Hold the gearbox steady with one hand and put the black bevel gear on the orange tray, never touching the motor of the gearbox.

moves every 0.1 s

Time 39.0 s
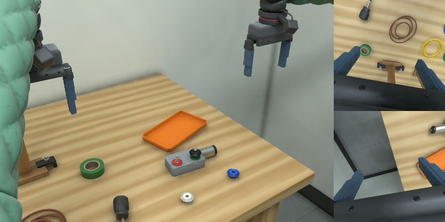C530 R565592460500600500412500453110e684552500 L440579382500600500412500453110e470569267

R501499499500500500460 L502498499500500500468
R500499498500500500460 L503499500500499500500
R498500496501500501460 L505501502500497499500
R497501495502500501463 L507503504499495498500e497499508
R497501494 L509504504499494497500
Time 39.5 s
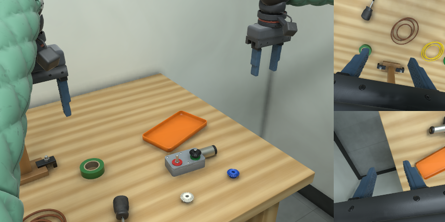C530 R564592459500600502412500453054e683552500 L442581383502600499414501449078e470569268

R495501493502500501500 L511507505499493496500
R493502490502501502500 L515509508499490495500e496500511
R490503487503501502500 L519512511498487493500e495502512
R488505485504501502500 L521515512497485492500e495502513
R484506482505500503500 L523515513497483491500e496500511
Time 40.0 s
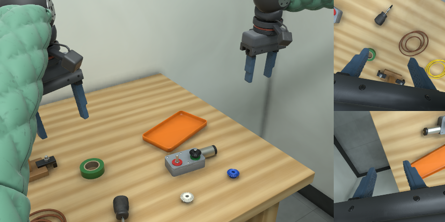C530 R558595453497600507411500454054e677550498 L450588388513599497427508432078e468571271

R483507479506500503500 L523516514497482491500e495503513
R481507477506501503500 L524516515498483491500e496503510
R480509476506501503500 L524517514498483491500e496503511
R478510476507501504500 L524516515498483491500e497500509
R478510475507501504500 L523516515497482491500e497498510
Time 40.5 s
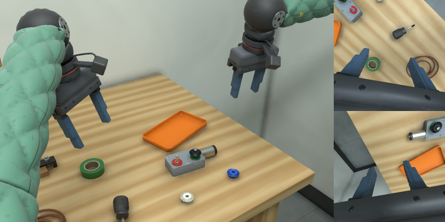C530 R548599443493598517410501455054e664547493 L461596394528596498451513414078e467573275

R478511474507501504500 L524516515497482491500e498498507
R478511475507501504500 L524516515497483491500
R477510476507500504500 L523516515498483492500
R477510477506500504500 L523516515498483492500e497508505
R478512477506501504500 L523516515498482491500
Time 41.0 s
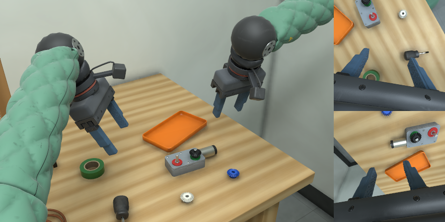C530 R534606429486594530410501457054e647544485 L473606403543590505485513402078e466574276

R478513478507501504500 L523517515498482491500
R480513480507501504500 L522516514498483491500
R481513481506500504500 L523517515497483491500
R483513485505500503500 L522516515497483491500e497510505
R484512488504500503500 L522517514498483491500e498512502
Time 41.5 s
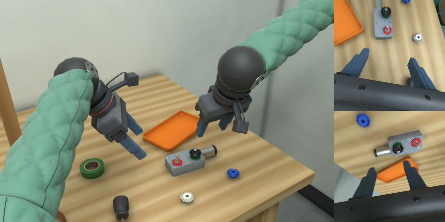C530 R524614420482590540409500458054e632543477 L484616411554583516518507402078e465578277

R487512492504501502500 L519516512498484492500e499508500
R490511494504501502500 L517513510498486493500
R493509497503500502500 L514510509499489495500
R496508499502500502500 L511509506499491496500
R498506502 L508506504499493497500
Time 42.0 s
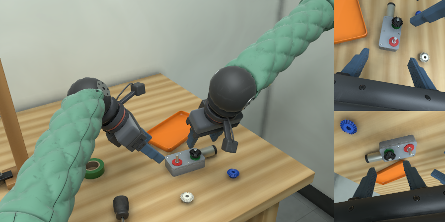C530 R519620418480587545409500459054e625544473 L491623415558578525538501408078e465581276

R499503502501500501500 L506504503500495498500
R500501501 L504501501500498499500
hold
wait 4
R503497499 L502497499
hold
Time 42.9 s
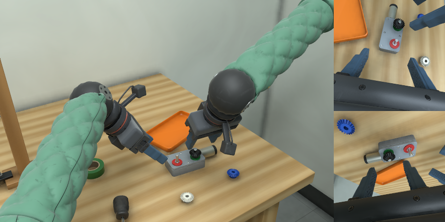C530 R518621419479587545409500459054e625545473 L492624416558577526541500409078e465582275

hold
L502498500
hold
R501499500
R500501501 L504502501
R499504503 L508507502
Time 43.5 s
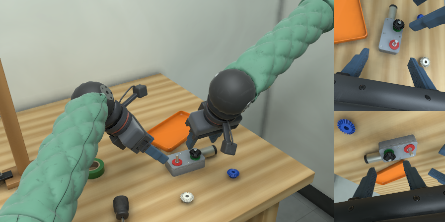C530 R518621419479587545409500459054e625545473 L493624416558577526541500409078e465582276

R497511506 L513515505
R496516508 L518521507
R496518509 L520523509
R496516509 L519522508500501500500
R497513507 L516518506
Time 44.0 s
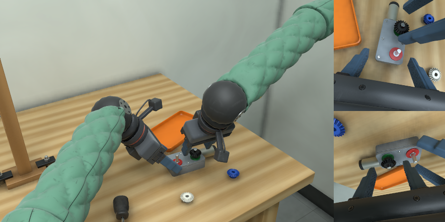C530 R516629423479587545409500459054e624550474 L501635420559577526540500409078e464582280

R499510505 L512513504
R500506503 L509508503
R500503502 L507504501
L504501500
L502499500
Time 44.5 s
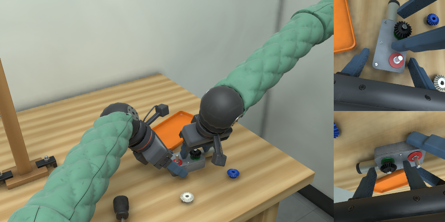C530 R515633425479587545409500459054e623552475 L505640421559577526540500408078e464582282

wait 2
L501498499500500500460
L501498499500500500460
L501499500501500500460
L501499500501500500460
L501499500500500500490
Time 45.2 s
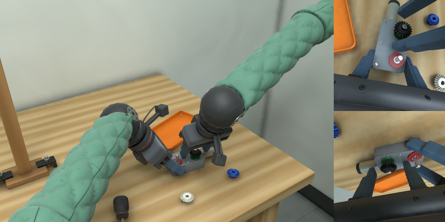C530 R515632425479587545409500459054e623552475 L505639421559576526540500408056e464582282

L501499500500500500490
L501499500500500500490
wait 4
R501499500500500500460
R501499500500500500460
R502498500500500500460
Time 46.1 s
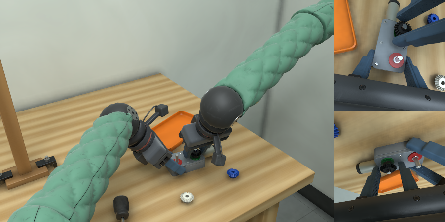C530 R515633425479587545409500459031e623552475 L504639421559576526540500408056e463582282

R502498500500500500463
hold
hold
R501498499
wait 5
R501494499
R501490499
R501485499
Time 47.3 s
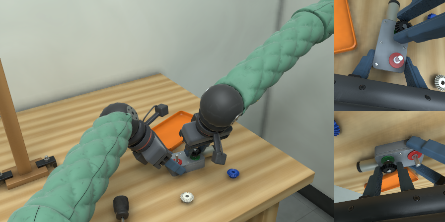C530 R515631425479587545409500459029e624551474 L504639421559577526540500408056e463582282

R502484500
R503482501500499500500
R506482504500498500500
R512483515500496500500
R517485529500494500500
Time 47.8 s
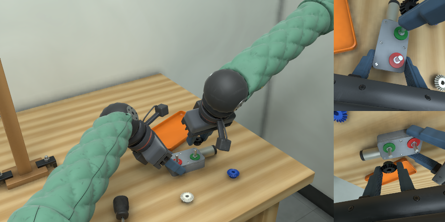C530 R517623428478587545410500456029e629547476 L504639421559577526540500408056e463582283

R515491542500492500500
R508496550500491500500
R499502552500490500500
R492506552500490500500e519515516
R485510547500491501500
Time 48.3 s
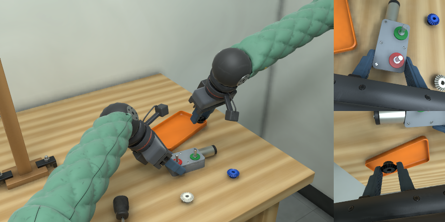C530 R519623452471587540419500442029e645550487 L504639421559577526540500408056e464582282

R481511541501492501500 L501499499
R480513531501493501500
R481514523500493500500
R484514515500494500500
R489513509500496501500
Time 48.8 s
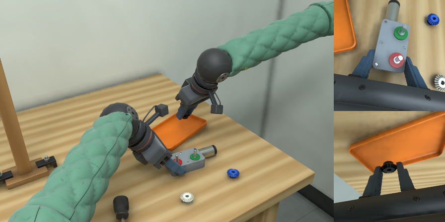C530 R510629467467587537426500433029e645558490 L504639421559577526540500408056e464582282

R494510504501498501500
R498506501 L502499500
R500502500500499500500
hold
hold
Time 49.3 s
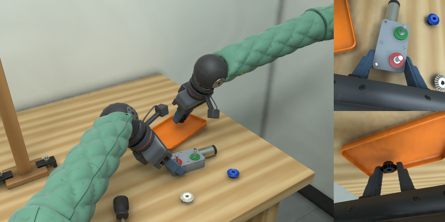C530 R507634469465587536428500430029e644561490 L504639421559577526540500408056e464582282

R502498499
hold
L502499499
R501501500
R501505500
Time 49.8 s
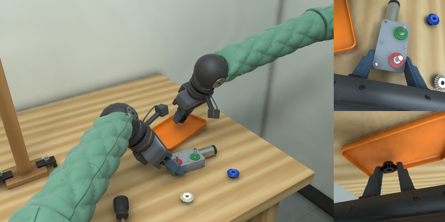C530 R508634469465587536428500430029e644561490 L504639421559577526540500408056e464582282

R501509499
R501511499
R501510499
R501506500
R501503500
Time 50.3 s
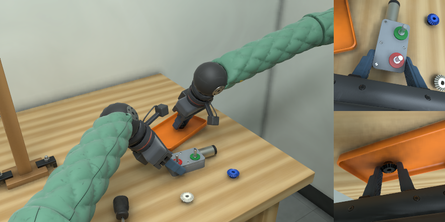C530 R508639469465587536428500430029e644564491 L504639421559577526540500408056e464582282

hold
hold
R502498499
hold
R501498499500500500521 L501499500500500500522
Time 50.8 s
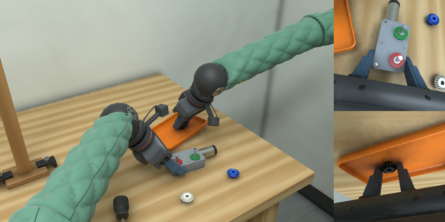C530 R508640469465587536428500430029e644564491 L504639421559577526540500408056e464582282

hold
hold
hold
hold
hold
R502495500 L500495498
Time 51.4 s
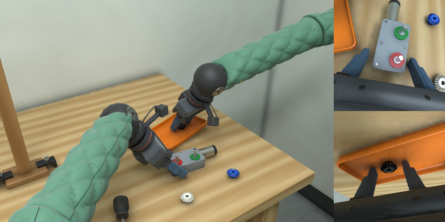C530 R508640469465587536428500430050e643564491 L504640421559577526540500408078e464582282

R502491500 L497491497
R502482499 L491484495
R503472497 L484475492
R505466495 L479470490
R507466494 L479469489
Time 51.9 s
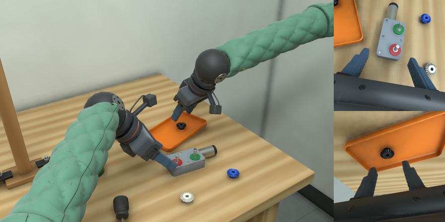C530 R509628467465587536428500430050e645559490 L497629418559576526540500409078e465583278

R508470493 L482472490
R508477494 L485477492
R507483495 L489483495
R505488496 L493488497
R503493497 L497493498
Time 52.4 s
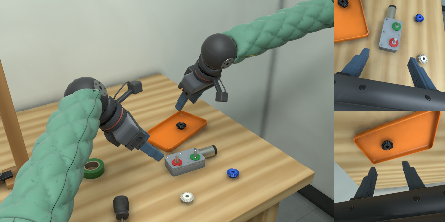C530 R511619465465587536428500430050e648553490 L490621415559576526540500408078e465583275

hold
L501498499
hold
hold
hold
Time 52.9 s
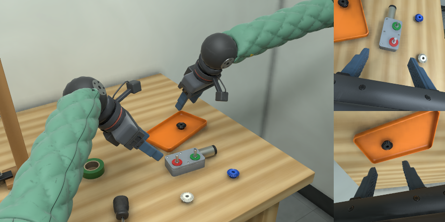C530 R512619465465587536428500430050e648553490 L490620415559576526540500408078e466583275

hold
hold
hold
hold
hold
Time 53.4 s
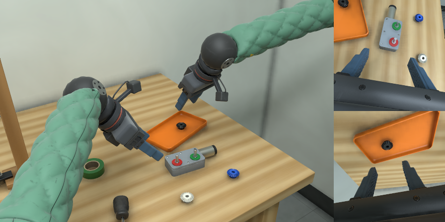C530 R512619465465587536428500430050e648553490 L490620415559577526540500408078e466583275

done
